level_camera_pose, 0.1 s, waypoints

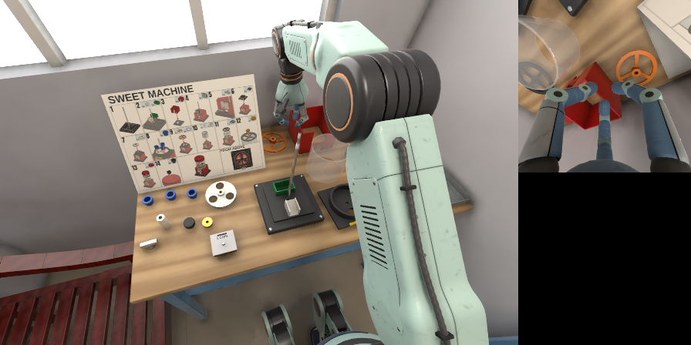R 110 482 592, 14 99 3, -60 7 80, 26, tips 0 -21 147, 18 10 146, -18 10 146. Base. Camera 619, 0 79 62, 100 0 0
R527621398514599503440507580026t500500500i500500500m500500500 B500500500

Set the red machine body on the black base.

R532621406514599504434507574026
